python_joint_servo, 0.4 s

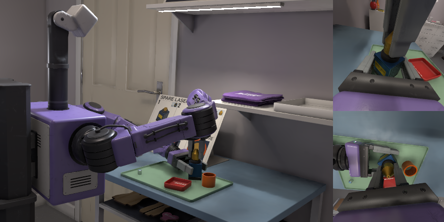R joints 107 24 80 76 -38 -111 -119, 570 -95 100, 0 0 -100, 43 -90 0, 31. L joints 89 23 69 77 26 -38 78, 571 -105 46, 6 -98 -19, -100 -6 0, 70. Torso joints 566. Base. Camera -434 -1113 499, 63 76 -16, 77 -63 5
right.servo_j([1.863, 0.413, 1.394, 1.321, -0.671, -1.929, -2.078])
right.gripper.move(0.031)
left.servo_j([1.552, 0.396, 1.204, 1.337, 0.454, -0.671, 1.366])
left.gripper.move(0.070)
torso.move(0.566)
base.move(0.000, 0.000, 0.000)

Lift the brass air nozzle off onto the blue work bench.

right.servo_j([1.751, 0.423, 1.561, 1.321, -0.730, -2.062, -2.791])
right.gripper.move(0.000)
left.servo_j([1.556, 0.394, 1.200, 1.338, 0.452, -0.670, 1.371])
left.gripper.move(0.060)
